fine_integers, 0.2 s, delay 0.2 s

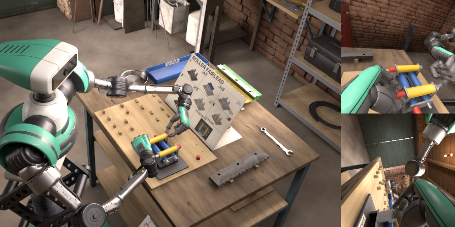R 363 186 101, 17 78 -60, -74 51 44, 0, tips 21 44 80, 17 48 124, 6 44 75, -10 40 66, -23 39 59. L 470 274 103, -59 -47 -66, -62 78 0, 7, tips 14 -30 124, 16 -60 126, 7 -45 63, -10 -43 56, -22 -42 51. Base. Camera 497 -1088 1417, -2 75 -66, 99 9 8
36306,18584,10109,-9099,22595,9980,0,2126,4386,8030,1721,4771,12444,585,4356,7485,-973,3982,6582,-2262,3877,5938,46963,27429,10328,7629,-21811,3447,731,1438,-3021,12419,1559,-6037,12585,688,-4466,6305,-1029,-4255,5607,-2229,-4213,5095,0,0,0

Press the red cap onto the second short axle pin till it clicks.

36644,18651,9993,-9034,22598,9937,36,2192,4443,8048,1718,4484,12348,585,4356,7476,-970,3983,6573,-2261,3878,5931,47801,28308,10277,7620,-21801,3453,1532,1501,-2566,12421,1460,-6763,12586,688,-4312,6888,-1028,-4051,6042,-2169,-4035,5519,5,-1,1
